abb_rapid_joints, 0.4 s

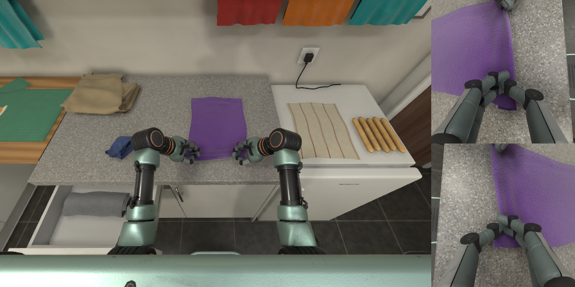R joints 5 -7 100 23 -86 -4, 508 -83 175, 29 50 -81, 94 0 34, 0, tips 0 -4 145, 12 -3 144, -12 7 148. L joints 5 -8 101 22 -87 -4, 509 78 178, 29 -50 -82, -94 0 -34, 0, tips 0 -3 142, 12 3 144, -12 4 144. Torso joints 840. Base. Head 0 56. Camera 124 0 830, 56 0 -83, 0 -100 0
T_ROB_R: MoveAbsJ [4.6,-7.2,100.2,23.3,-86.4,-3.7], vmax, fine, tool0;
T_ROB_R: g_MoveTo 0.0;
T_ROB_R: Set_thumb [0.0,-3.5,145.1];
T_ROB_R: Set_index [11.5,-2.8,144.2];
T_ROB_R: Set_middle [-11.5,7.1,147.8];
T_ROB_L: MoveAbsJ [4.7,-8.5,100.6,21.6,-86.8,-3.7], vmax, fine, tool0;
T_ROB_L: g_MoveTo 0.0;
T_ROB_L: Set_thumb [0.0,-2.6,142.2];
T_ROB_L: Set_index [11.5,2.5,144.2];
T_ROB_L: Set_middle [-11.5,4.1,144.2];
Set_torso [840.3];
Set_base [0.0,0.0,0.0];
Set_head [0.0,56.1];

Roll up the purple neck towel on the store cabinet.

T_ROB_R: MoveAbsJ [4.8,-7.3,100.8,23.1,-87.1,-3.3], vmax, fine, tool0;
T_ROB_R: g_MoveTo 10.4;
T_ROB_R: Set_thumb [0.0,-18.2,144.0];
T_ROB_R: Set_index [11.5,18.6,145.8];
T_ROB_R: Set_middle [-11.5,18.6,145.7];
T_ROB_L: MoveAbsJ [4.8,-8.6,101.2,21.5,-87.5,-3.4], vmax, fine, tool0;
T_ROB_L: g_MoveTo 9.1;
T_ROB_L: Set_thumb [0.0,18.2,144.3];
T_ROB_L: Set_index [11.5,-17.7,145.7];
T_ROB_L: Set_middle [-11.5,-15.1,145.6];
Set_base [0.2,-0.1,0.0];
